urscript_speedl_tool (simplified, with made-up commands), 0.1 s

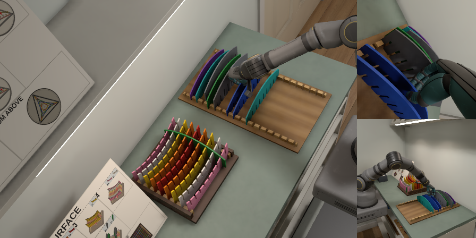R 33 1373 1046, 23 95 20, -82 8 57, 11, tips 12 27 104, 18 51 105, 4 51 105. Base. Camera 1453, -11 83 55, 99 14 0

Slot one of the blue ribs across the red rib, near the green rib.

speedl(in_tool([0.000, 0.000, 0.000, 0.00, 0.00, 0.00]), a=5)
rq_move(246)
set_thumb([0.000, 0.000, 0.000])
set_index([0.000, 0.000, 0.000])
set_middle([0.000, 0.000, 0.000])
set_base([0.000, 0.000, 0.00])
